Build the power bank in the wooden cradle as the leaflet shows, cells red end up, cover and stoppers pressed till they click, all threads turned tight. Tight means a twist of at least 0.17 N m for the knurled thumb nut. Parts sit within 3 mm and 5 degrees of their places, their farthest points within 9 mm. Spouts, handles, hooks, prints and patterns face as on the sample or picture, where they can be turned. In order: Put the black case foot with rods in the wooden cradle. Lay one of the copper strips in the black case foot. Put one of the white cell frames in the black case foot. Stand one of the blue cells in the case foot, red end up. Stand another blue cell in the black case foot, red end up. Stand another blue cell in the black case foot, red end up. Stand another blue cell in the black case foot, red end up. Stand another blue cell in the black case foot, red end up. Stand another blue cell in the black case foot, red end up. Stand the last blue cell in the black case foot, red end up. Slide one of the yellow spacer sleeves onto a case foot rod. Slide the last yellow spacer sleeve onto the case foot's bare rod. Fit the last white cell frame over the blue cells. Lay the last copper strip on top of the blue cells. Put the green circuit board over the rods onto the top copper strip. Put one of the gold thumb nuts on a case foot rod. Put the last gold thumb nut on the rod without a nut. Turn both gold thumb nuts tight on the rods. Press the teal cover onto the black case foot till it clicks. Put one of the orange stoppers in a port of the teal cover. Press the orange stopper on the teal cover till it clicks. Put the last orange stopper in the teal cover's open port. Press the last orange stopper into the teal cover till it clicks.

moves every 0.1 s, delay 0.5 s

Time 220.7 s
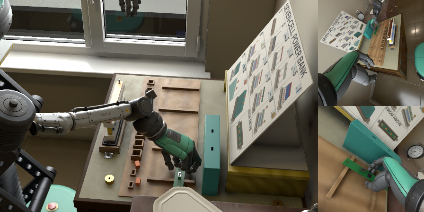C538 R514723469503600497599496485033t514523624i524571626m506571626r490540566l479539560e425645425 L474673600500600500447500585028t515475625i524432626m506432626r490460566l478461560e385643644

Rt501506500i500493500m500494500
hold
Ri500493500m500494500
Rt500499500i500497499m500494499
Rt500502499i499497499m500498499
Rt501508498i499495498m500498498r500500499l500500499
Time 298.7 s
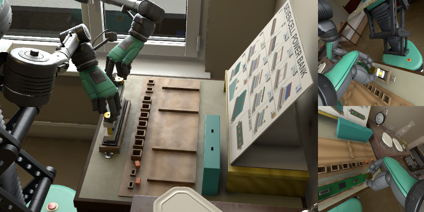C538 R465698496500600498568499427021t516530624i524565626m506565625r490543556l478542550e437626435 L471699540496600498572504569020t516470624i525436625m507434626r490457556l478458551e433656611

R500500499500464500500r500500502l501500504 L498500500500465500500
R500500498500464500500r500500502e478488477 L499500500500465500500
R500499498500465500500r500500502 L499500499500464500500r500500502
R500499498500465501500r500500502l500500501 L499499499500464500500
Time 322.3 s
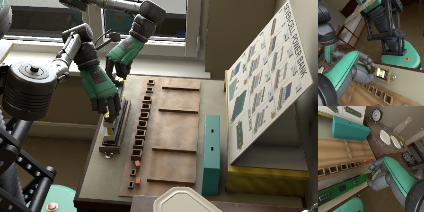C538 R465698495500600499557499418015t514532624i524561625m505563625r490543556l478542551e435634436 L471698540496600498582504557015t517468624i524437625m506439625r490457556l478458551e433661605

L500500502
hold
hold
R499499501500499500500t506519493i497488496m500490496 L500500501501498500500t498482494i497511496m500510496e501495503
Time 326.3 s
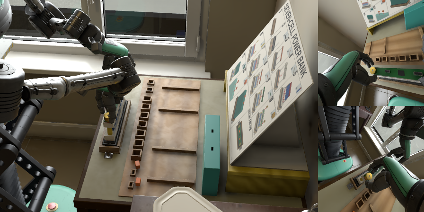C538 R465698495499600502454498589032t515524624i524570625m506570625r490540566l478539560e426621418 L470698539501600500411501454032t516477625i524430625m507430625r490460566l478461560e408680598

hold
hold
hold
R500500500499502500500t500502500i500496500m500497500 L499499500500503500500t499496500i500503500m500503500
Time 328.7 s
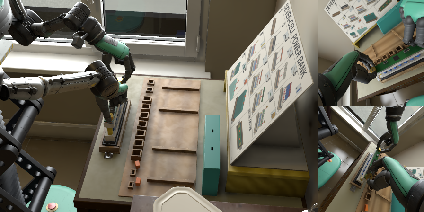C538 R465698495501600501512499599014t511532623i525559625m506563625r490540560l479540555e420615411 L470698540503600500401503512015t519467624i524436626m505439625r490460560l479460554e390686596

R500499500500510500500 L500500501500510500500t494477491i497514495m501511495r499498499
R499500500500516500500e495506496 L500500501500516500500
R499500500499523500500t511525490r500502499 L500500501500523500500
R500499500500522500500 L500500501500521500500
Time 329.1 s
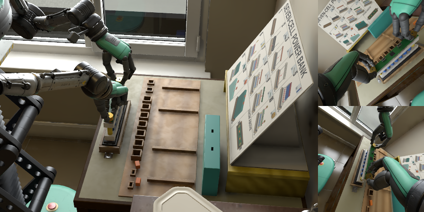C538 R465698495501600501533499594014t512532624i525559625m506562625r490541558l478541552e418610410 L470698540502600499406503533014t518467624i525437625m505438625r490458556l478458551e391683604

R500499500500516499500 L500500501500515500500
R500500500500500500500 L500500500500500500500t494476490
hold
hold
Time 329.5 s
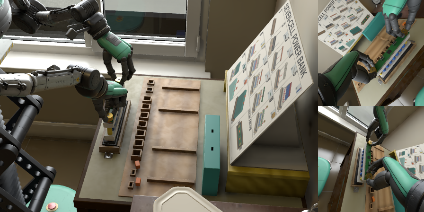C538 R465698495501600500553499585014t513532624i525559625m506562625r490542556l478542551e416613408 L470698540502600499416503553014t517467624i524437625m506438625r490457556l478458551e393680610

hold
Rt511526490i496485494 Lt494477490i497515495
hold
R499500500500507500500 L500499500500507500500
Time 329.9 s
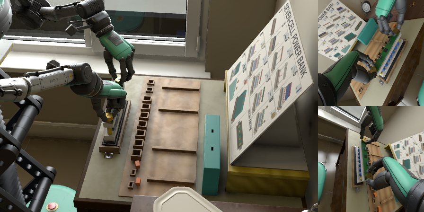C538 R465698495502600500559499581014t514532624i525559625m506562625r490543556l478542551e416614407 L470698540502600499419503559014t516467624i524437625m506438625r489457556l478458551e393679611

R499500500500516500500 L500499500500517500500
R499500500500523500500 L500499500500523500500
R499500501500526500500 L500499500500525500500
R500500501500520500500 L500499500500519500500
R500500500500510499500t512526490i495485494 L500499500499510500500
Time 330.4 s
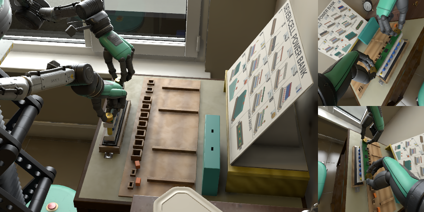C538 R465698495502600500560499580014t514532624i525559625m506562625r490543556l478542551e416614407 L470698540502600499420503560014t516467624i524437625m506438625r489457556l478458551e393679611

L499499500
hold
hold
Lt494477491i497516494
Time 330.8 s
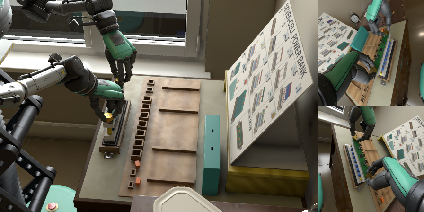C538 R465698495502600500581499558014t513532624i525559625m506562625r490543556l478542551e414620406 L470698540502600498442502581014t515467624i524437625m506439625r489457556l478458551e398675616

Lt495484494i498511496m500507497
R500500500500503500500t513526489 L499499500500502501500t498495499i499503499m500502499
R500500500500504500500 L499499500501503501500t500501500i500499500m500499500
R500500500500504500500 L499499500501504500500t500502500i500499500m500499500
R500500500500505500500 L499500500500505500500t500502500i500499500m500498500
R500500500500509500500 L499500499499508500500t500502500i500498500m500497500
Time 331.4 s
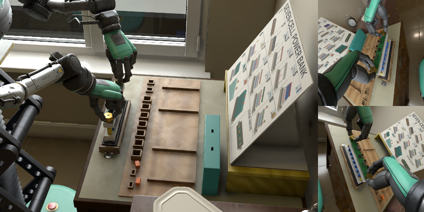C538 R465698495502600500584498555015t514531624i524560625m506562625r490543556l478542551e414622407 L470698540502600497446503584014t515467624i524436626m506438625r489457556l478458551e399674617

R500500500500512500500e505503504 L500500499500512500500t500506500i500494500m501493500r500501502l500501501
R500500500500514500500 L500500500500513500500t500506500i500495500m501493500r500502504l501502503
R500500500500513500500 L501499501500512500500t500505500i499498500m501495500r501503505l501502506
R499500500500508500500 L501499501500507500500t500503500m501499500r500501506l500501504
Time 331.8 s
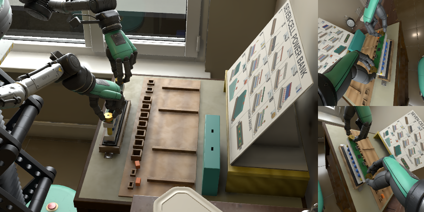C538 R465698495502600500586498551015t515531624i524560625m506562625r490543556l478542551e415623407 L470698540501600498449502586019t515469624i524434626m505437625r489457556l478458551e400674617

L500499500l500500502
Lm500501500r500500504l500500502
Lr500500502
Rt508519494i498489496m500490496 L500500500r500500502
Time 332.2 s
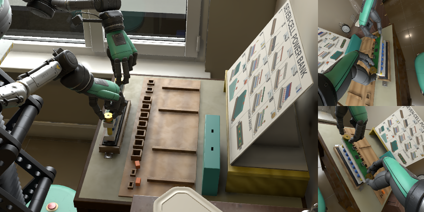C538 R465698495502600499592498539015t515531624i524560625m506562625r490543556l478542551e416624409 L470698540501600498462502592028t515474624i524429626m506431625r490458557l478459552e403672618

R500500500500499500500t503506499i499497499m500497499 L500500500500499500500r500500502l501500502
R500500500500498500500t500499500i500501500m500501500 L500500500500497500500
R500500499500498500500t501499500i500502500m500501500 L499500500500496500500
R500500499500496500500t501498500i500502500m500502500 L499500500500495500500l500501501
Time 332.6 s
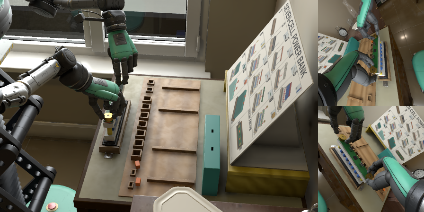C538 R465698495502600499594498533015t515531624i524560625m506562625r490543556l478542551e417625409 L470698540501600498468502595031t515477624i524430626m506430625r490459564l478460557e404672618

R500499499500490500500t501498500i499502500m500502500 L500499499500490500500
R500499499500483500500t500494500i499507500m500506500r500499502l500499501 L500499499500483500500
R500500499500475501500i499510500m500508500r500498504l500498504e495485495 L499500499500475500500e484510493
R500500499500469501500t500496500m501506500r500496505l501497504 L499500500500469500500
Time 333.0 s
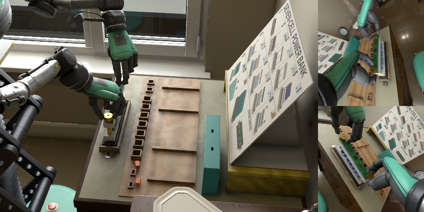C538 R465698496502600499594498535018t514529624i524561626m506563625r490543556l478542551e417625409 L470698540501600498465502594031t515477624i523430626m506430625r490459566l479460559e404672618

R500499499500467500500i500503500m501501500r500498506l501498505 L499500500500466500500
R500499499500467500500l501500503 L500499499500467500500
R501499499500469500500i500498500l500500503 L499500499501469500500
R502499499500472500500r500500502l500500503e507494506 L500500499501472500500
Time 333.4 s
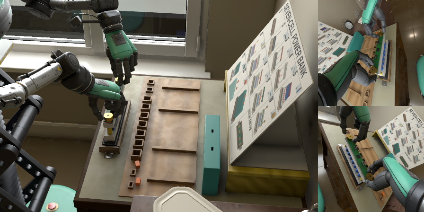C538 R465698495502600499585499552026t515526624i524566626m506568625r490543556l478541551e415623407 L470698540501600498448502585031t515477624i523430626m506430625r490459566l478461560e401673618

R501499500500472500500r500500502l500500502 L500500499500471500500
R500500500500468501500r500500502 L500500499500469500500
R500499500501466501500r500500502l501500501 L499500499501467500500
R500499501501466501500 L500500499501466501500
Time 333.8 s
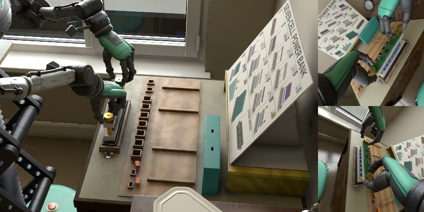C538 R465698495501600500552499585033t515523624i523571626m506570625r490540563l479539557e416614407 L470698540502600498415502552031t515477624i523430626m506430625r490459566l478461560e394679612

R500499501501466501500 L500500498501466502500
R500500501500466500500e519509519 L500500498501466502500
R500500501500466500500 L500499499500467502500
R501500501500466500500 L501499499500467502500
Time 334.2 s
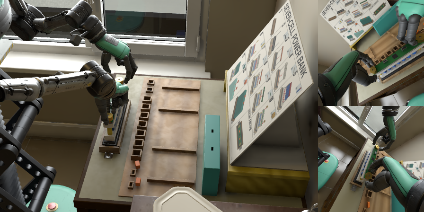C538 R465698494501600500512500599032t515523624i523570626m507570625r490540565l478539559e418615409 L470698540502600499401502511031t515477624i523430626m506430625r490459566l478461560e390684601

R500500501500470501500 L501500499500470501500
R500500500500476501500e515501520 L500500499500476501500
R500500500500485500500 L499500500500485501500
hold
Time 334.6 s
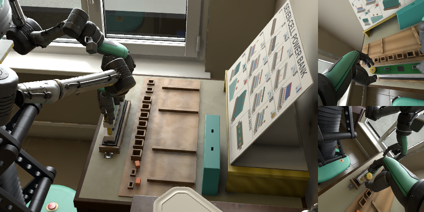C538 R465698495499600501463498593032t515523624i523570626m507570625r490540566l479539560e424622415 L470698539501600500408501461031t515477624i523430626m506430625r490459566l478461560e391688585

R500500500499499500500 L500500500
hold
Li500502500m500501500
R500500500500501500500 L500500500500501500500t500496500i500506500m500505500
